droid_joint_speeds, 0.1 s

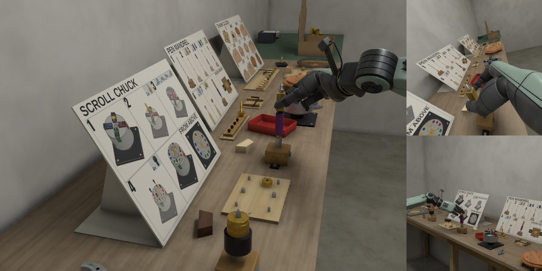R joints 24 -1 99 -47 -53 121, 559 -342 170, 76 -31 -57, -38 -92 0, 17, tips 19 31 148, 20 82 150, 8 52 85, -13 48 77. Torso joints 785. Base. Camera 768 598 468, -1 -92 -38, -100 2 -2

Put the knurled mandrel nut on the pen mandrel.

[0.00, 0.00, 0.00, 0.00, 0.00, 0.00, 0.86, 0.000, 0.000, 0.000, 0.000, 0.000, 0.000, 0.000, 0.005, 0.010, 0.000, 0.000, 0.000, 0.000, 0.000, 0.000, 0.00]
